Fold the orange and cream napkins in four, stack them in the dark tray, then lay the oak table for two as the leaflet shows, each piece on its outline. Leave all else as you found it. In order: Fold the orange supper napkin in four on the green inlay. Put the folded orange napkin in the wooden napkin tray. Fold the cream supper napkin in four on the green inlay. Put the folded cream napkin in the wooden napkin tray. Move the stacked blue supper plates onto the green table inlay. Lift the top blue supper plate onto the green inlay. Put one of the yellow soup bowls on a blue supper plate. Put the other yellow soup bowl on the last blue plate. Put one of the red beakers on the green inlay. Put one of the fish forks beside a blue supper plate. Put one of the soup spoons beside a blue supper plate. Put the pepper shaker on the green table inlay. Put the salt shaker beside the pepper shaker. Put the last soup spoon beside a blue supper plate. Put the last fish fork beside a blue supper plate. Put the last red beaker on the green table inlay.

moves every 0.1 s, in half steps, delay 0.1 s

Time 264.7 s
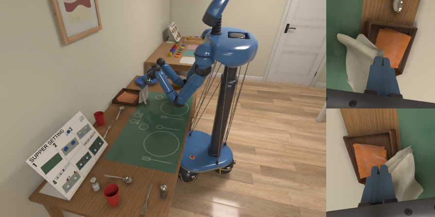C535 R462699651445582515579557478003e551706647 L452699615445582515421443522002e530707573

R474506510 L473506506
R467508509 L469508509
R467510509 L467508509
R467508509 L469508507
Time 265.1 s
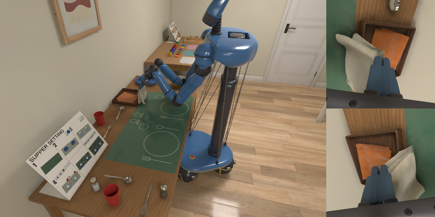C535 R457700652445582515579557478003e548705648 L447700616445582515421443522002e527705574

R469508509 L469508507
R469510509 L469510509
R469510509 L469510509501502502500
R470510511 L469510509
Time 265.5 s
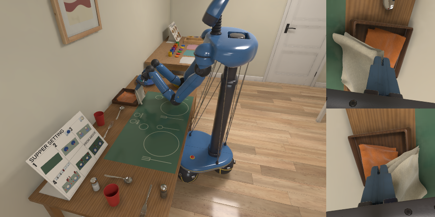C535 R449702654445582515579557478003e544703649 L440702618445582515421443522002e523703575

R470512511 L469512509500500500500
R471512508 L469514509
R471514508 L471514506
R471514508 L471514506500500500500
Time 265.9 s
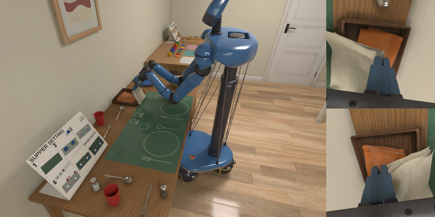C535 R442705657445582515579557478003e541700650 L431705621445582515421443522002e520701576

R471514508500500500500 L471514508
R471516508499500498500 L471516508499500498500
R471516508 L471516508
R471516508 L471516508
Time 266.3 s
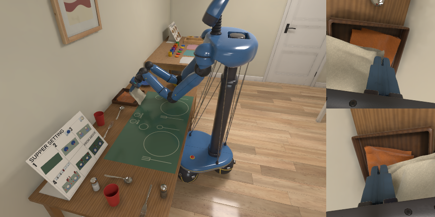C535 R435709658446583515580556478003e537698651 L425709622446583515420444522002e517698577

R473518508 L473518508
R473518508499500498500 L473516508499500498500
R475518507 L473516506
R473518508 L474520505
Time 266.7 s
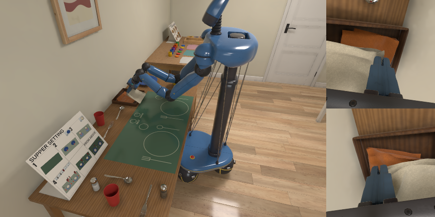C535 R428713660447583515580555478003e534695652 L418713624447583515420445522002e513695578

R473520508499500498500 L475520507500500500500
R475520507 L473520508499500498500
R476520509 L473520508
R476520509499500498500 L475520507499500498500
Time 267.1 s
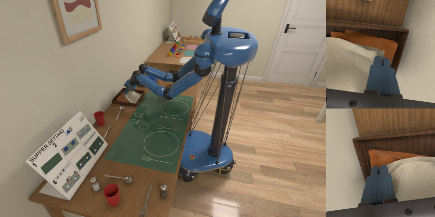C535 R422718662448584514581554478003e530691652 L412718626448584515419446522002e509691579

R475520507 L475520507
R475520507499500498500 L477520507499500498500
R477520507 L477520507
R477520507499500498500 L476522505499500498500
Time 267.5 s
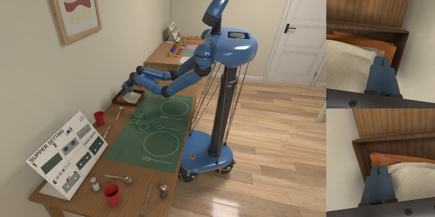C535 R416723664449585514582553478003e525686653 L406723628449585514418447523002e505687581

R477524507 L476522505
R477522507499502498500 L477522507499500498500
R479520506 L479520506
R485514504499500498500 L484514502499500498500
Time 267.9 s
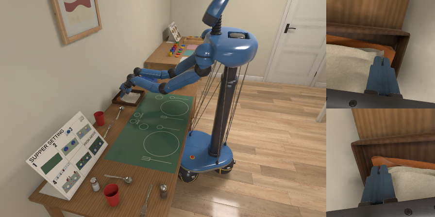C535 R411728665451586514583551477003e520680654 L401728629451586514417449523002e500681583

R492508502 L492508502
R496502501 L498502501
L500500500
hold
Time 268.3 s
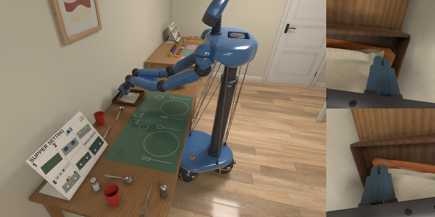C535 R408730666451586513583550477003e517675655 L399730630452586514417450523002e497677584

hold
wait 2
R500500500 L500500500
R496502501 L496502501
R492504502 L492504502498500501500
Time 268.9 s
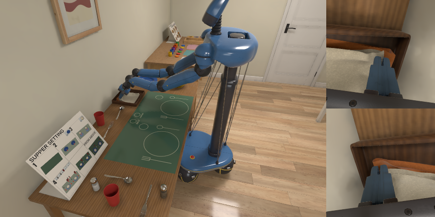C535 R408731666451586513583550477003e517675655 L398731630452586514417450523002e497676584

R490506503 L490504503
R490506503 L490504503
R490504503 L490506503
R492504502 L492504502
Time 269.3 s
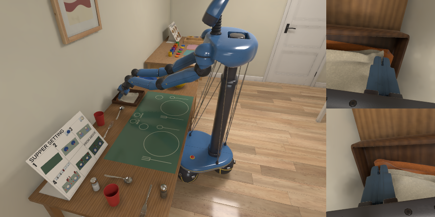C535 R406732666451586513583550477003e514671655 L396732630452587513417450523002e495672585

R497502503502500499500 L496502501499500498500
R499500502
hold
hold
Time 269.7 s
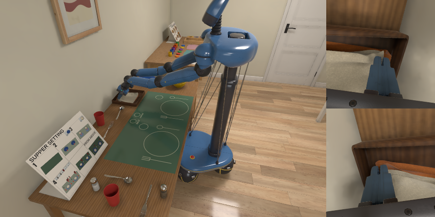C535 R405733667452586514583550477003e512667655 L395733631452587513416451523002e493668586

R502500499
hold
R500500500499500498513 L500498500500500500514
R500498500498500499500 L498498501501500502500
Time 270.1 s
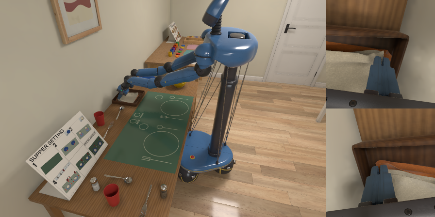C535 R405733667452587514583550477003e512667655 L395733631452587513416451523002e493668586

R498496501498500501517 L496498499501500502518
R494498502501500502500 L494496502501500504500
R490494501501500504505e496496501 L490492503501500504517
R490492501501500504500e502502499 L492494502501500504500
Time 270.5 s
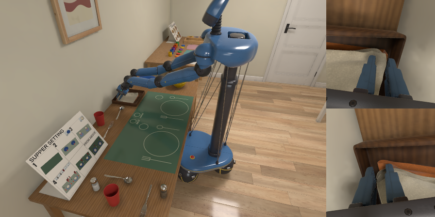C535 R404732667451586514583550477024e511664655 L394732631450586514417449523025e493668586

R492494502501498504500e501500502 L492492502501500504500
R492490502501500504500 L492490502501500504500
R494490502 L494488502
R496488501501500502500 L498490501501500502500
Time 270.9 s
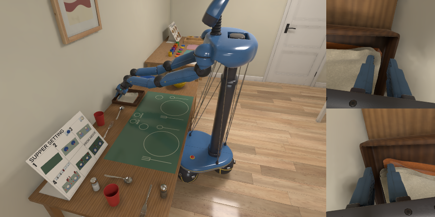C535 R402731667449585514582553477024e510664655 L392730631448584514419446522025e492668586

R498486501501500504503 L498488501501500502503
R500488500501500502500 L498488501
R500488500 L500486500
R500488500 L500488500
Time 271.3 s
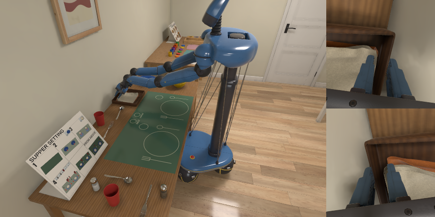C535 R402728667448584514581554478026e511666655 L392728631448584514419446522025e493668586

R502488499 L502490499
R502488499 L502488499
R502488499 L502488499
R502490499 L502488499
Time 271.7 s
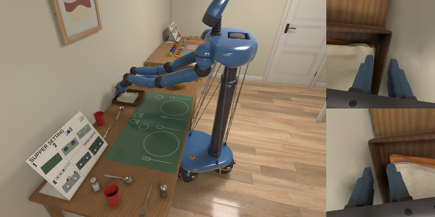C535 R402725667448584514581554478027e512667655 L392725631447584514419446522028e493669586

R504490499 L504490499
R504488499 L504490499
R504488499 L504488499
R504490499 L504490499
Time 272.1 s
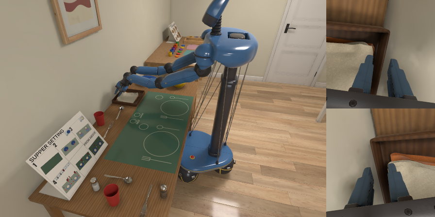C535 R402723667448584514581554478027e513669655 L392723631448584514419446522028e494671585

hold
L502498499
hold
hold
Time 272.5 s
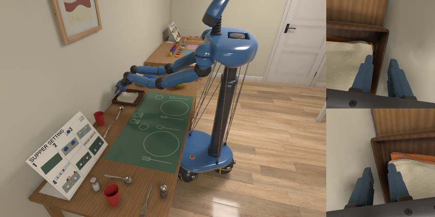C535 R403722667448584514581554478027e513670655 L393722631448584514419446522028e494672585

R500498500 L500498500
R500490500e501492502 L500490500e502492499
R502474499e501478502 L500476500e502478499
R502460499e502466501 L502460499e502466499
R502450499e501460502 L502448499e502462499
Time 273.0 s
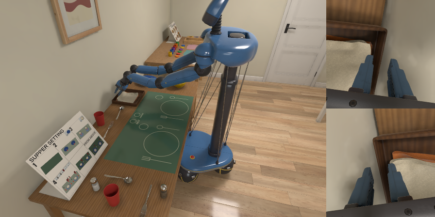C535 R403720667448584514581554478027e513668655 L393720631448584514419446522028e494669585

R502452499e500460500 L502452499e502462499
R500456500e500460500 L500458500e500462500
R500462500e500462500 L500464500e500464500
R500464500e501464502 L500464500e500464500
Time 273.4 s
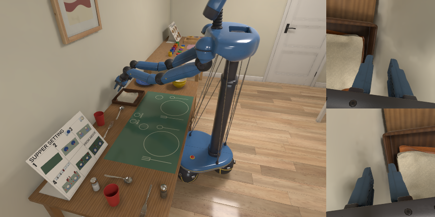C535 R403709667448584514581554478027e513659655 L393709631447584514419445522028e494661585

R500466500e501464502 L500466500e502464499
R502466499e501464502 L500464500e500464500
R502472499e501464502 L502472499e502464499
R500486500e500472500 L500486500e502474499
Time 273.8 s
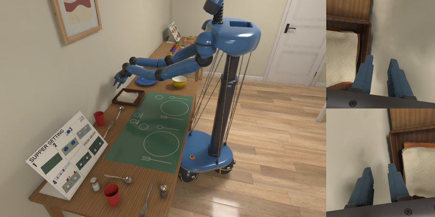C535 R403701667448584514581554478027e513651655 L393701631448584514419446522028e494653585

Re500490500 Le502492499
L500500500
hold
hold
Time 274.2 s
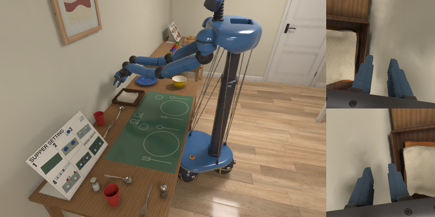C535 R403700667448584514581554478027e513648655 L393700631448584514419446522028e494649585

R512498513 L509498502500500500503
R523498529499500498500 L519498503499500496507
R538502552499500496500 L537502506498500492500
R549506569498500494500 L550504509497498490508
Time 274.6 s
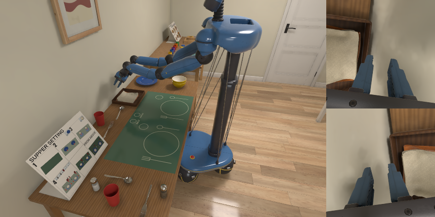C535 R405700670449585514581553477027e515651657 L395700631449585514418447523032e495651585

R557512577498500492500 L559508510497498488500
R557512577498500492500 L562506514497498488505
R557514575498500492500 L564510513499498488500
R556516572498500492500 L566512514498500486505
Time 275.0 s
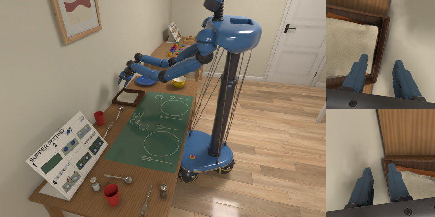C535 R415702684452587513584550477027e523660665 L405701633454588512415453523044e501658586

R554520566498500492500 L569512518496500487500
R553522564498500492500 L569512518496498487506
R552522560498500492500 L572512519498498486500
R549522557498500492500 L574512520498498486506
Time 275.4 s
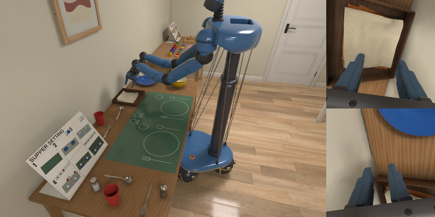C535 R429707702458590511587544476027e529666672 L422704637464593510410463523056e508664587

R547526549498500492500 L577514522499498484500
R545528548498500492500 L580516525503498481505
R546534545497500490500 L582518527503498480500
R546538543497500490500 L583518530502500479506
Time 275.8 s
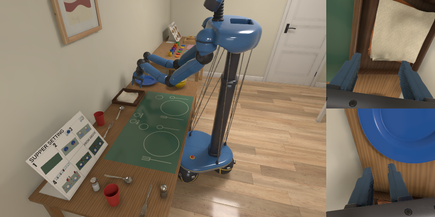C535 R440712714463592509589538476027e534669677 L440707642476597509406474521067e514669588

R543542540499500490500 L586520534504498478500
R541546536499500490500 L589522535505498480506
R538546531498500492500 L588522533503498481500
R535544528498500492500 L584520532503498481500
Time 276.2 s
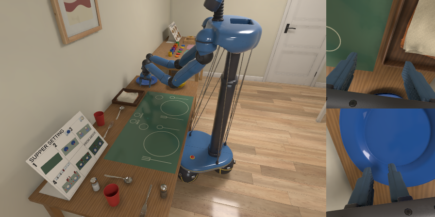C535 R449722723470595508592531475027e538670681 L459712650491599512403488519079e521673589

R526534520498502494500 L563514526504500484500
R515520510499502496500 L540510516502500491500
R507510504 L517504508501500496500
hold
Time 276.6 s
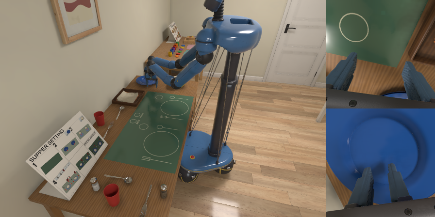C535 R455730727474596506593526474027e539670683 L473715655501599513402499518079e525675590

hold
hold
hold
R501504498
R501508498
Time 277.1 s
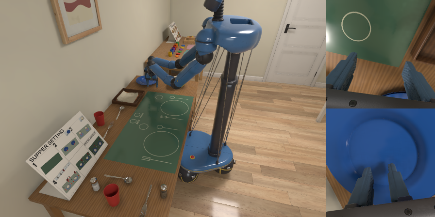C535 R455730727475597506593526474027e539670683 L474716656502599514402500518079e525675590

R501510498
R499510498
R499510498
R501510498502498499500
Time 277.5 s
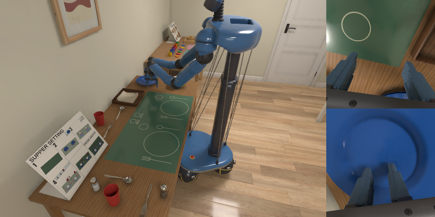C535 R456733727475597506593526474027e539671683 L474716656502599514402500518079e525675590

R501510498
R501510498500500500500
R501508498
R502510499
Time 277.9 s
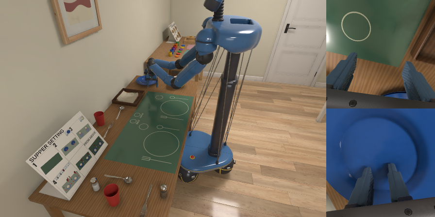C535 R456735726475597507593526475027e539671683 L474716656502599514402500519079e525675590

R500510500
R499510498
R501512498
R500500500
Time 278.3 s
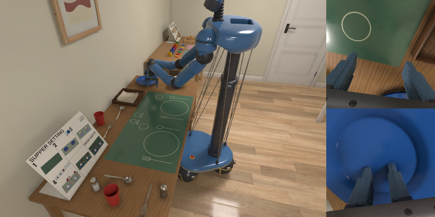C535 R456737726475597507593526475027e539671683 L474715656502599514402500519079e525675590

hold
hold
hold
hold
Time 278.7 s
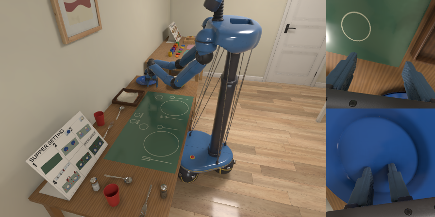C535 R456737726475597507593526475028e539671683 L474716656502599514402500518079e525675590

hold
R501500498
R503504497
R504508493
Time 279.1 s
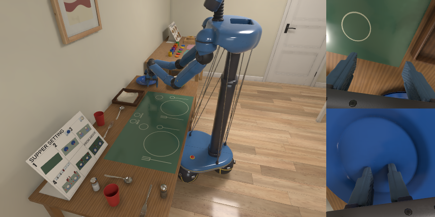C535 R456737726475597507593526475027e540671682 L474715656502599514402500518079e525675590

R509510487
R515512479
R518514476
R520516474
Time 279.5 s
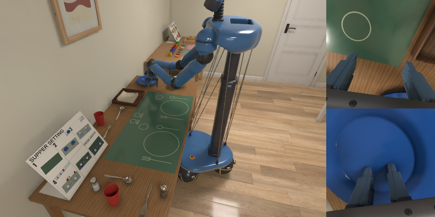C535 R457737725474596508593527475026e542673681 L474715656502599514402500519079e525675590

R521518471
R521518471
R521518473
R520520474
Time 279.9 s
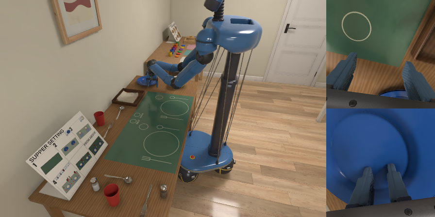C535 R460737721474596508593527475026e545677678 L474715656502599514402500519079e525675590

R521520473
R523520473
R524520475
R524520475
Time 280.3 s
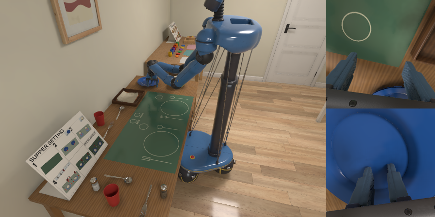C535 R464737716474596508593527475026e550681674 L474715656502599514402500518079e525675590

R524520474
R522520475
R522520475
R524520474
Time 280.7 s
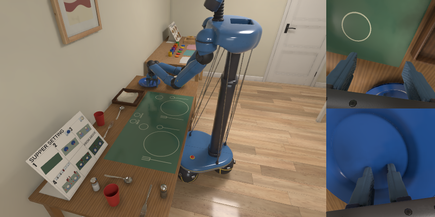C535 R467737712474596508593527475026e554684672 L474715656502599514402500519079e525675590

R524520474
R524520474
R524520474
R522520475
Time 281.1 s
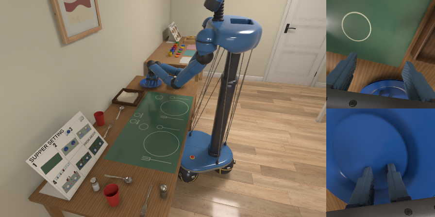C535 R471737708474596508593527475025e558686669 L474715656502599514402500519079e525675590

R524520474
R523520473
R523520473
R522520475
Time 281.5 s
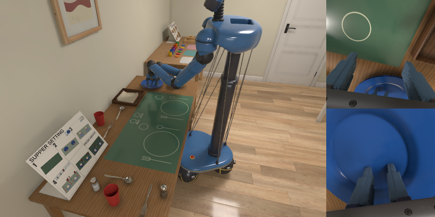C535 R474737703474596508593527475026e562688666 L474715656502599514402500519079e525675590

R524520474
R524520474
R524520474
R524520474
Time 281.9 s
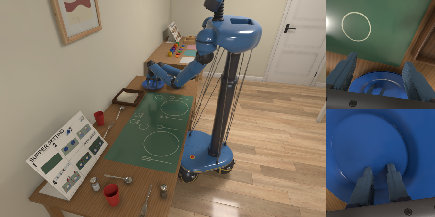C535 R478737699474596508593527475025e566690663 L474715656502599514402500519079e525675590

R522520475
R521520478
R518520482
R515520485
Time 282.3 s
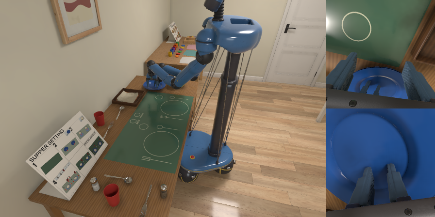C535 R481737695474596508593527475025e569692661 L474715656502599514402500519079e525675590

hold
hold
R507512496498500494504
R508502500498498492507
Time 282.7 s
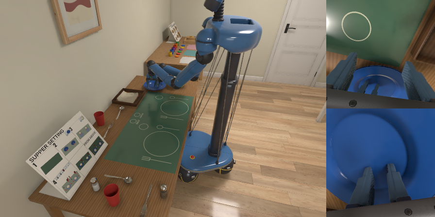C535 R482737695474596508593528475025e570692661 L474715656502599514402500519079e525675590

R505484509497496490500 L499502502
R499466519497496490510 L500504506
R497466526495496491500 L502504506
R499476532493496490506 L502506506
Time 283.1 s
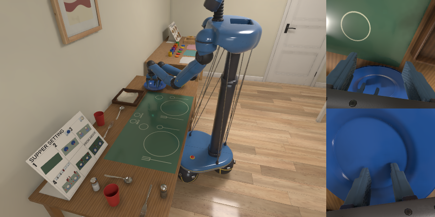C535 R482733696480598506595521476037e567691663 L474716656502599514402500518079e525675591

R496486538493496491500 L502506506502498499500
R497492547492494494505 L500506508504496499500
R498494552492494494500 L500508508
R500494558492494494506 L501506510502496499500
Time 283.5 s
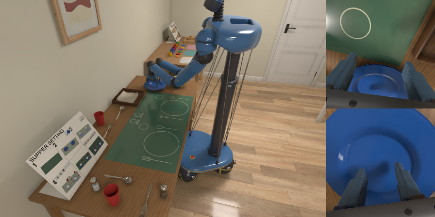C535 R482730703485599501597514479048e560687669 L474717657502599515402500518079e525674591

R501496562493494496500 L501508510502496499500
R500496565493494496506 L499508511502496499500
R500496565492496494500 L499508513504496499500
R501496562490496494505 L501510512
